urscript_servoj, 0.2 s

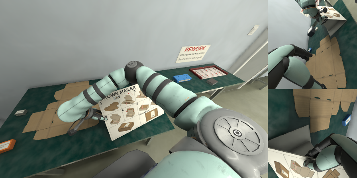R joints 93 20 -92 94 125 -130 122, 382 -46 928, -43 -61 -66, 86 -7 -50, 1, tips 13 31 105, 18 44 106, 4 46 105. L joints 20 61 20 99 139 -116 -20, 429 401 1071, 24 -8 -97, -26 95 -14, 81, tips 13 10 103, 18 -89 104, 3 -89 105. Torso joints 279. Base. Head -31 41. Camera 111 -41 1409, 58 -39 -71, -52 -85 5
servoj([1.6258, 0.3421, -1.6114, 1.6330, 2.1853, -2.2644, 2.1253]) # right
rq_move(250) # right
set_thumb([0.013, 0.031, 0.105]) # right
set_index([0.018, 0.044, 0.106]) # right
set_middle([0.004, 0.046, 0.105]) # right
servoj([0.3530, 1.0702, 0.3529, 1.7308, 2.4295, -2.0322, -0.3538]) # left
rq_move(0) # left
set_thumb([0.013, 0.010, 0.103]) # left
set_index([0.018, -0.089, 0.104]) # left
set_middle([0.003, -0.089, 0.105]) # left
set_torso([0.279])
set_base([0.000, 0.000, 0.0000])
set_head([-0.5496, 0.7197])

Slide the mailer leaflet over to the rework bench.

rq_move(254) # right
set_thumb([0.014, 0.041, 0.101]) # right
set_index([0.017, 0.036, 0.102]) # right
set_middle([0.004, 0.041, 0.103]) # right
set_head([-0.5473, 0.7195])
